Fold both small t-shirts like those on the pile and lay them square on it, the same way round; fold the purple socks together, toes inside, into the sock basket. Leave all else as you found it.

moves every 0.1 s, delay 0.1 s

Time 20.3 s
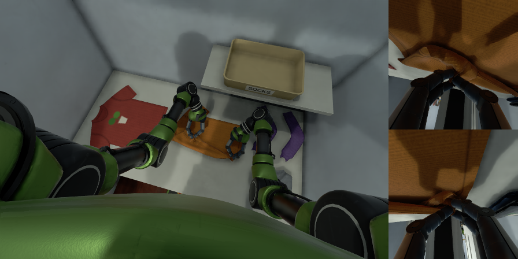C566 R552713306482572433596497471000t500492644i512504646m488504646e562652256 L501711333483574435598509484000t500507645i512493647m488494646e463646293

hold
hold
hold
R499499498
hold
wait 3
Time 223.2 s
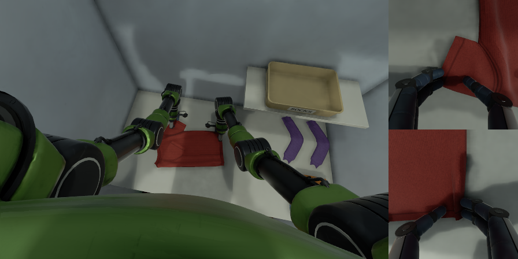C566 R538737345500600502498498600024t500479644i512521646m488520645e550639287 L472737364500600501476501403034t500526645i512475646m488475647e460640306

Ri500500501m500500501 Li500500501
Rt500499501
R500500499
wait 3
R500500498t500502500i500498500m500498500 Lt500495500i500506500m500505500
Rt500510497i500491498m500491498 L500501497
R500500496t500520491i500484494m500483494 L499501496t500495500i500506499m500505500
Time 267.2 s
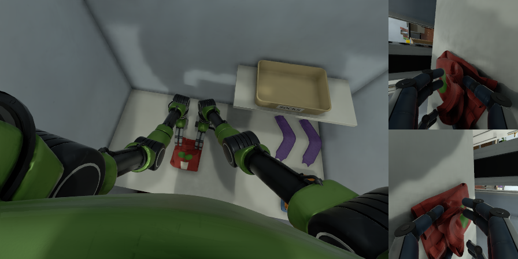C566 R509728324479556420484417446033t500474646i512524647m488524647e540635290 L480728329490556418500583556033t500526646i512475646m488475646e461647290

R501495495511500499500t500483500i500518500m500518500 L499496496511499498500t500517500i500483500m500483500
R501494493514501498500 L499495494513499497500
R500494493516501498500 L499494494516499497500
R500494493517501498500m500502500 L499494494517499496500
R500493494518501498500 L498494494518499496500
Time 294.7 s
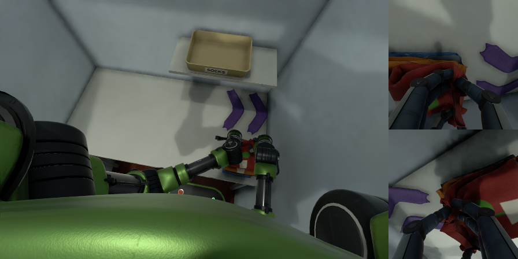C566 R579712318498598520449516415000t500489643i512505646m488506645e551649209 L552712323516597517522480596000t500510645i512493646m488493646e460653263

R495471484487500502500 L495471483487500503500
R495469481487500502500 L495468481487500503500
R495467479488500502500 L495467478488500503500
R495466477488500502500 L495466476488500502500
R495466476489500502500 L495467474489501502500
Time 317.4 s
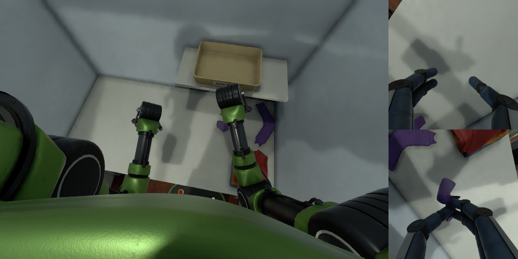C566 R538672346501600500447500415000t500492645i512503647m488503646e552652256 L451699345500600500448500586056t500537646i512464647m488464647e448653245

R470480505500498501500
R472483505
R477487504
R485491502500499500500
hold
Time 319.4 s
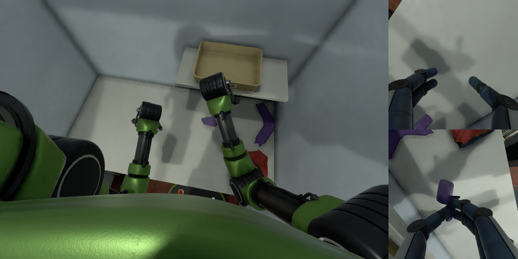C566 R527665348500600500449500414000t500492645i512503647m488503646e547649263 L451699345500600500448500586056t500537646i512464647m488464647e448653245

hold
hold
hold
hold
hold
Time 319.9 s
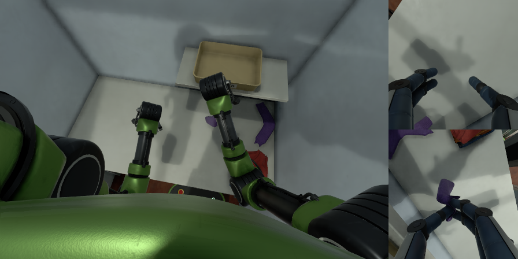C566 R527665348500600500449500414000t500492645i512503647m488503646e547649263 L451699345500600500448500586056t500537646i512464647m488464647e448653245

hold
hold
hold
hold
hold
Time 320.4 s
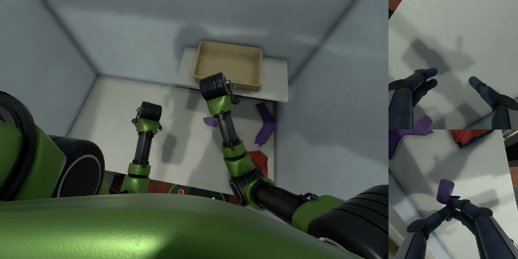C566 R527665348500600500449500414000t500492645i512503647m488503646e547649263 L451699345500600500448500586056t500537646i512464647m488464647e448653245

hold
hold
hold
R500507498
R500515496
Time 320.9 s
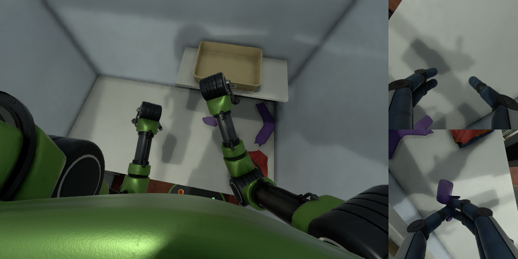C566 R527665348500600500449500414000t500492645i512503647m488503646e547649263 L451699345500600500448500586056t500537646i512464647m488464647e448653245

R499524494
R498528493
R497530491
R496531489
R494533485
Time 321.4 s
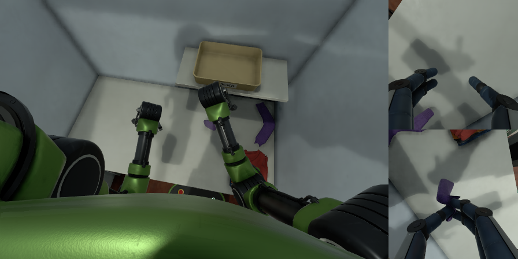C566 R526676346500600499449500414000t500492645i512503647m488503646e549651257 L451699345500600500448500586056t500537646i512464647m488464647e448653245

R492533482501501500500
R490534477
R488533473500502501500
R486533469
R485533467
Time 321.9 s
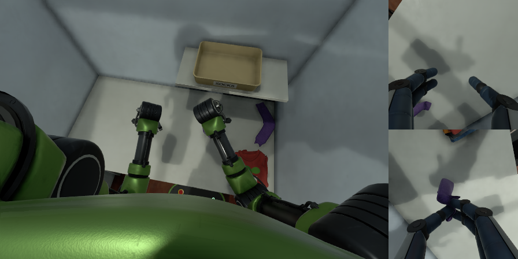C566 R521690337500600500448500415000t500492645i512503647m488503646e552653248 L451699345500600500448500586056t500537646i512464647m488464647e448653245

R484534465500501500500
R484534464
R485534464500502500500
R485534465500502500500
R485534467500503500500
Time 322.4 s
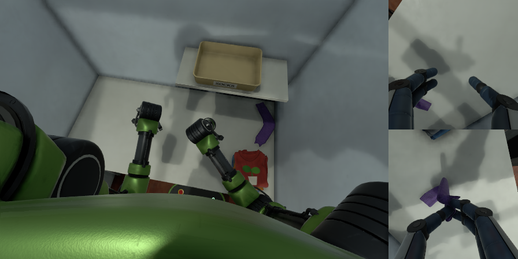C566 R515704323500600500446500416000t500492645i512503647m488503646e557654240 L451699345500600500448500586056t500537646i512464647m488464647e448653245

R485534467500503500500
R485534468500503501500
R486533468500503501500
R487531469
R487529470500502500500
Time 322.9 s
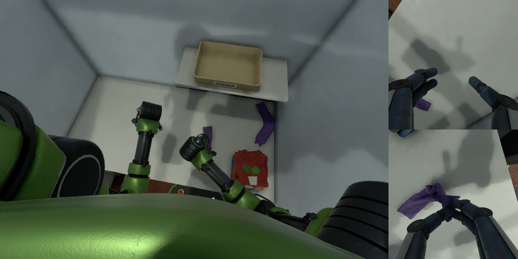C566 R509717311500600500443500418000t500492645i512503647m488503646e560654236 L451699345500600500448500586056t500537646i512464647m488464647e448653245

R487527471500502500500
R488526473500502500500
R489524475
R490522476499501501500
R490519478
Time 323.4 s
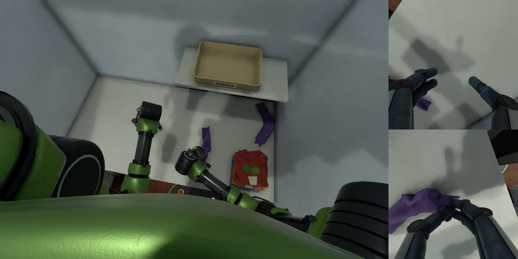C566 R504728300500600500441501419000t500492645i512503647m488503646e561654236 L451699345500600500448500586056t500537646i512464647m488464647e448653245

R491515481
R494510487
R497505492500500500500
hold
hold
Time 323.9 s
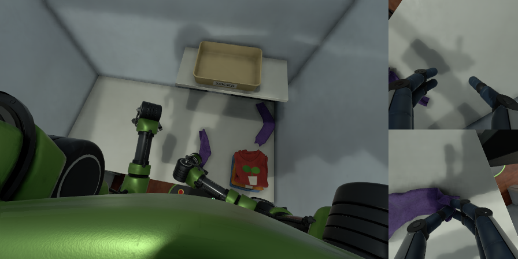C566 R501732296500600500441500420000t500492645i512503647m488503646e560654236 L451699345500600500448500586056t500537646i512464647m488464647e448653245

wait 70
Rt500526484i500478488m500481489
R500500498t500515491i500489493m500491494
R499500497t500495499i500509499m500509499
R498500497t500483501i500518500m500515500
R498499497t500480502i500523501m500522501
R498499497i500518501
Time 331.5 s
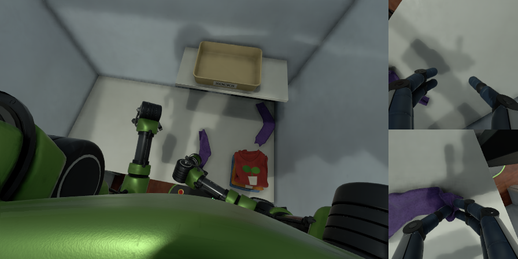C566 R501732295500600500441500420019t500480645i512517646m488516646e560654236 L451699345500600500448500586056t500537646i512464647m488464647e448653245

R498499496t500493500i500509500m500510500
R498499496t500499500i500502500m500503500
R499498497
R499496497
R500494498
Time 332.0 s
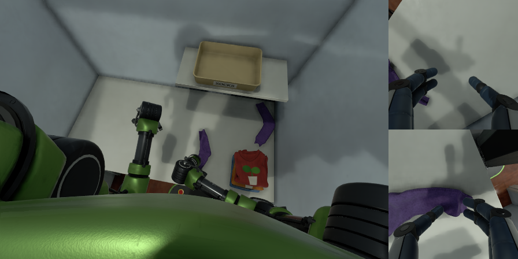C566 R500732294500600500441500420034t500474645i512525647m488525646e560654236 L451699345500600500448500586056t500537646i512464647m488464647e448653245

R500490498
R501484500
R502476501
R504467503
R507460506
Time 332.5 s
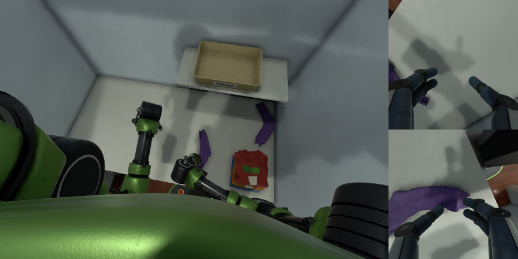C566 R500725294500600500441500420034t500474645i512525647m488525646e562654235 L451699345500600500448500586056t500537646i512464647m488464647e448653245

R513456510
R520455514
R528456520
R533460524
R526472519
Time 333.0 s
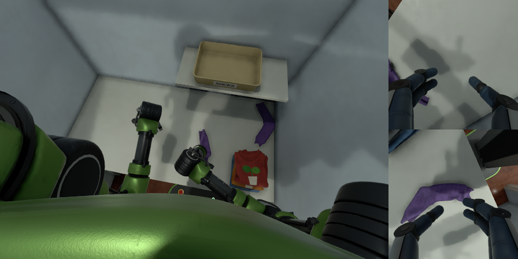C566 R508707301499600500441499420034t500474645i512525647m488525646e565653232 L451699345500600500448500586056t500537646i512464647m488464647e448653245

R516485510
hold
hold
hold
hold
R507498504
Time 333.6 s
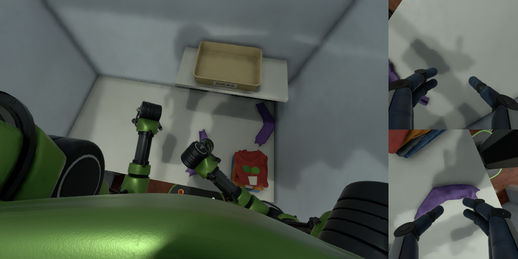C566 R512703303500600500441500420034t500474645i512525647m488525646e565653231 L451699345500600500448500586056t500537646i512464647m488464647e448653245

R515495509
R523493513
R527493515
R530493516
R533493518
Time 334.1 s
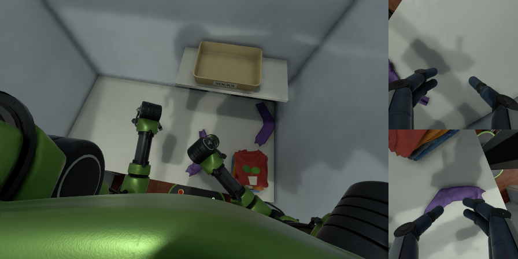C566 R521701309500600499441499420034t500474645i512525647m488525646e565653229 L451699345500600500448500586056t500537646i512464647m488464647e448653245

R536493519
R539494519
R541495520
R543495520
R545496520
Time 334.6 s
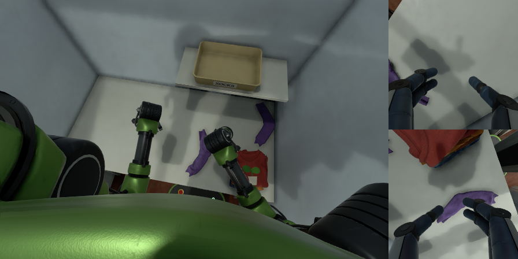C566 R536699317499600499441499420034t500474645i512525647m488525646e564653226 L451699345500600500448500586056t500537646i512464647m488464647e448653245

R547497520
R548499520
R550500520
R552502520
R554504520
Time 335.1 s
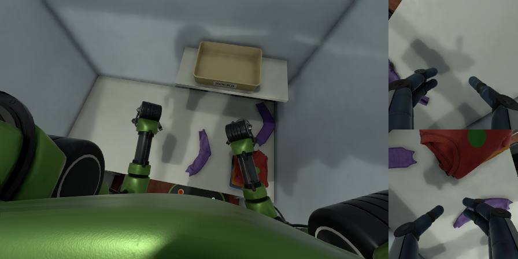C566 R556699325499600499441499420034t500474645i512525647m488525646e560653227 L451699345500600500448500586056t500537646i512464647m488464647e448653245

R555506520
R556509519
R554511517
R551513515
R546515511
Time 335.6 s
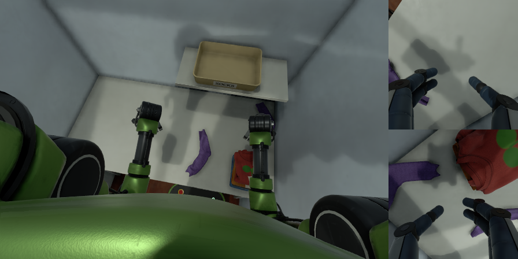C566 R578703333499600499441499420034t500474645i512525647m488525646e558654234 L451699345500600500448500586056t500537646i512464647m488464647e448653245

R542516509
R536518505
R531521504
R526526502
R522530501
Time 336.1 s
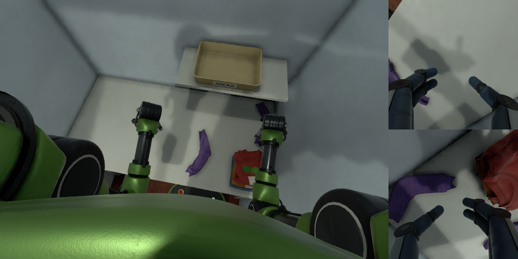C566 R592711336499600499441499419034t500474645i512525647m488525646e559654239 L451698345500600500448500586056t500537646i512464647m488464647e448653245

R519533500
R516534500
R513533499
R510530499
R506520499
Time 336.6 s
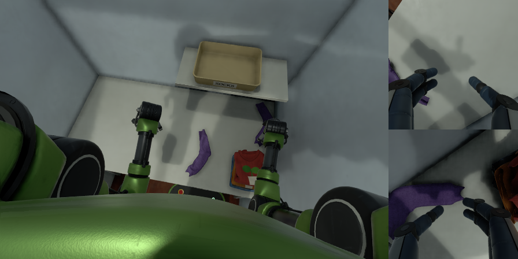C566 R599724336500600499441499420034t500474645i512525647m488525646e560654242 L451698345500600500448500586056t500537646i512464647m488464647e448653245

R503511499
hold
hold
hold
R500514499
R500526499
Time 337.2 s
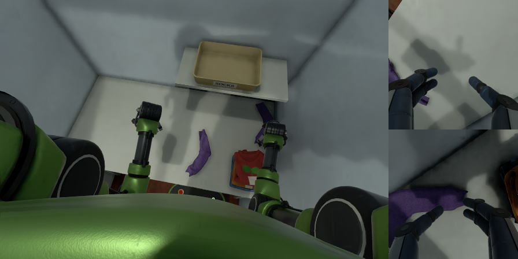C566 R600727336500600500441500420034t500474645i512525647m488525646e560654243 L451698345500600500448500586056t500537646i512464647m488464647e448653245

R500529499
R500522499
R500513499
R500507499
hold
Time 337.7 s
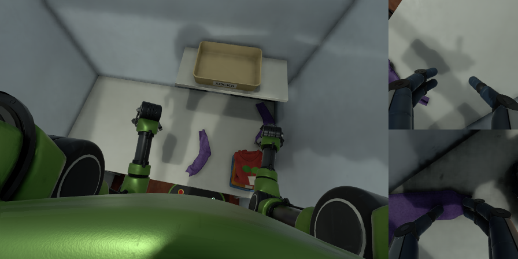C566 R600737336500600500441500420034t500474645i512525647m488525646e561653245 L451699345500600500448500586056t500537646i512464647m488464647e448653245

R499501499
hold
hold
hold
Rt500499500
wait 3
R500501499t500502500i500498500m500498500
R501501500t500504500i500495500m500496500
R501501501m500496500
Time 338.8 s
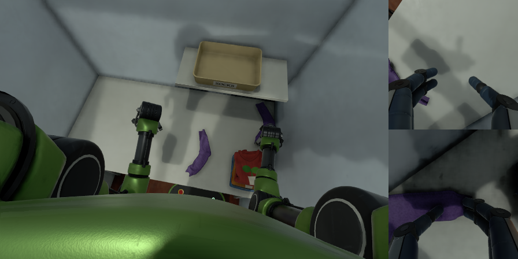C566 R600737336500600500441500420033t500474645i512524647m488524646e561653245 L451699345500600500448500586056t500537646i512464647m488464647e448653245

R501501501t500504500i500495500m500496500
R501501501t500504500i500495500m500496500
R502501501t500504500i500495500m500496500
R502501502t500504500i500495500m500496500
R502501502t500504500i500495500m500496500
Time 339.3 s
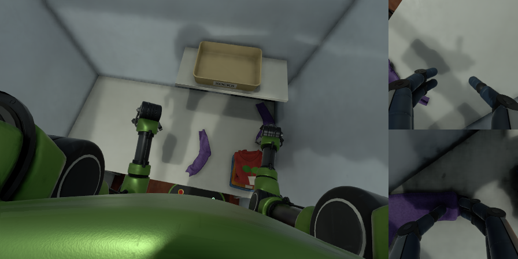C566 R600737337500600500441500420021t500480645i512517647m488519646e562653247 L451699345500600500448500586056t500537646i512464647m488464647e448653245

R502501501t500504500i500495500m500496500
R501501501t500504500i500495500m500496500
R501501500t500504500i500495500m500496500
R501501500t500504500i500495500m500496500
Ri500495500m500496500
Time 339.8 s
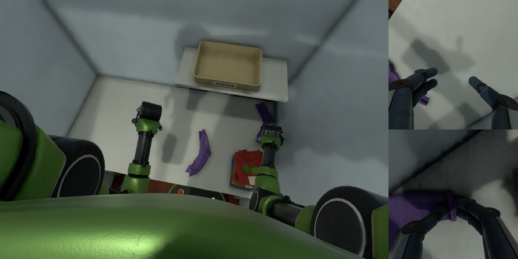C566 R601737338500600500441500420009t500486645i512510647m488513646e562653248 L451699345500600500448500586056t500537646i512464647m488464647e448653245

Rt500503500i500495500m500496500
Rt500503501i500495500m500496500
Rt500503501i500495500m500496500
Rt500504500i500495500m500496500
Rt500505500m500495500
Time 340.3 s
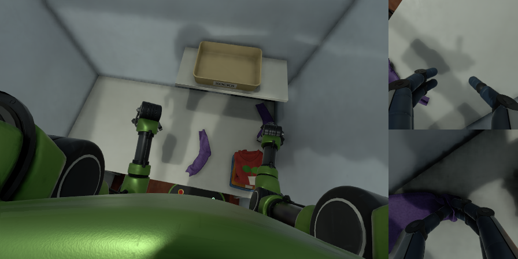C566 R601737338500600500441500419000t500490646i512504647m488508646e562653248 L451699345500600500448500586056t500537646i512464647m488464647e448653245

Rt500505500m500495500
Rt500501500i500498499m500495500
Rt500500499m500494500
Rt500513494i500489495m500491496
R499498498t500523488i500481490m500484491
R499491498t500531481i500475486m500479486
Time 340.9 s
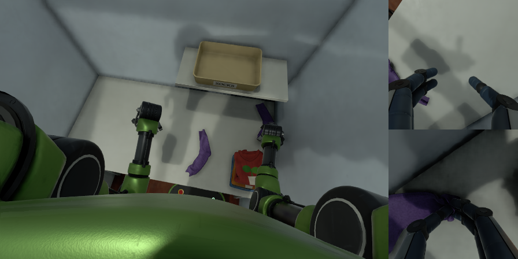C566 R601737338500600500441500419000t500491646i512503647m488503647e562653248 L451699345500600500448500586056t500537646i512464647m488464647e448653245

R498482498
R497474498m500479487
R496470497
R495468497
R494466498
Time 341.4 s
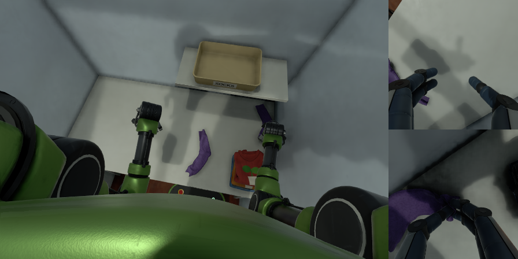C566 R600729337500600500441500420000t500493645i512502647m488503646e561653244 L451698345500600500448500586056t500537646i512464647m488464647e448653245

R493464499
R491462499
R490460500
R488458500
R486457501
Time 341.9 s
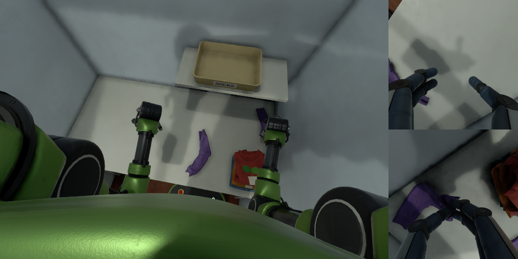C566 R597714338500600500441500420000t500493645i512502647m488503646e559654241 L451698345500600500448500586056t500537646i512464647m488464647e448653245

R483456501
R480455501
R478456501
R477457501
R475458502
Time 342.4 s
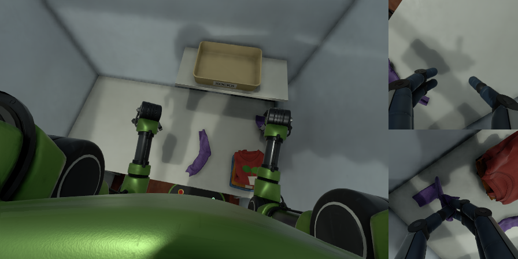C566 R590697338500600500441500420000t500493645i512502647m488503646e559654241 L451698345500600500448500586056t500537646i512464647m488464647e448653245

R472458502500499500500
R469458503
R466458504500498500500
R463460504
R461463504500497501500
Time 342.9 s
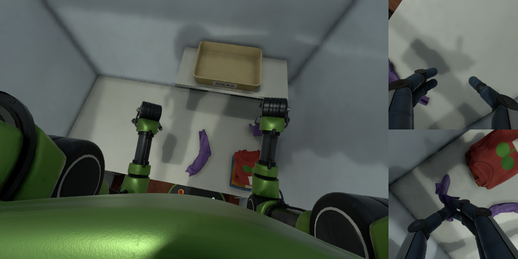C566 R578680340501600500442501419000t500493645i512502647m488503646e559653245 L451698345500600500448500586056t500537646i512464647m488464647e448653245

R460468505
R459474505499497500500
R459481505499498500500
R459486505499498500500
R459490505500498501500
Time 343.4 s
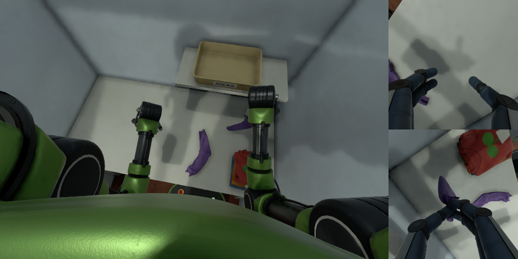C566 R562669342501600500444500417000t500493645i512502647m488503646e557653252 L451699345500600500448500586056t500537646i512464647m488464647e448653245

R459492506500498501500
R460494506500498501500
R460495506500498500500
R461496505500498500500
R462496505
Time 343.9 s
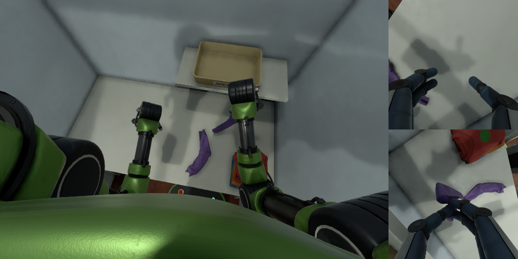C566 R545666345500600500447500415000t500493645i512502647m488503646e553651257 L451699345500600500448500586056t500537646i512464647m488464647e448653245

R464497505
R466498505500499501500
R469498505500498501500
R472498504
R478498503
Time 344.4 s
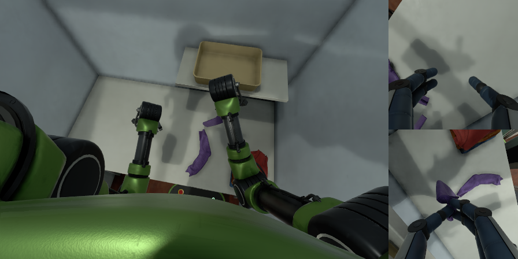C566 R531665348500600500448500414000t500493645i512502647m488503646e549650262 L451699345500600500448500586056t500537646i512464647m488464647e448653245

R486499501
hold
hold
hold
hold
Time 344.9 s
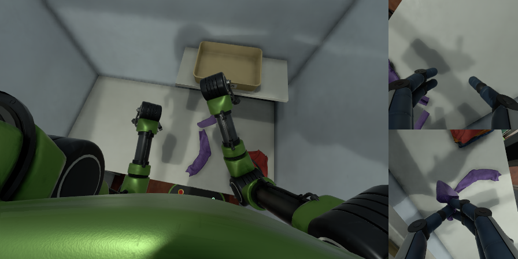C566 R527665348500600500449500414000t500493645i512502647m488503646e547649263 L451699345500600500448500586056t500537646i512464647m488464647e448653245

hold
hold
hold
hold
hold
